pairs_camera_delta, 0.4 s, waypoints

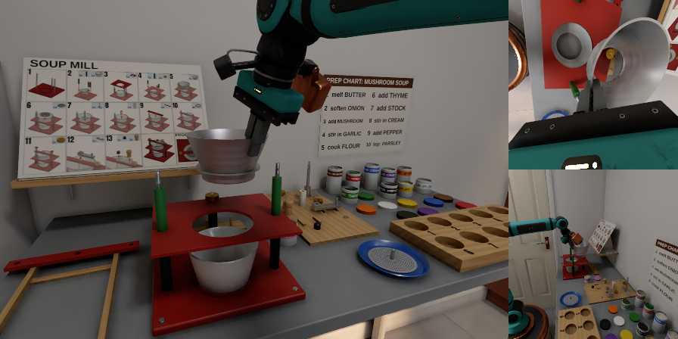R -4 -39 490, -26 82 52, -63 -55 55, 3. Base. Camera 353, 1 -97 -26

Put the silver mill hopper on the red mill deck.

position x=-1 y=+58 z=-66 rotation rx=+0.2 ry=-0.2 rz=+0.1 grip=-3 | base forward=+0 left=+0 turn_left=+0.0
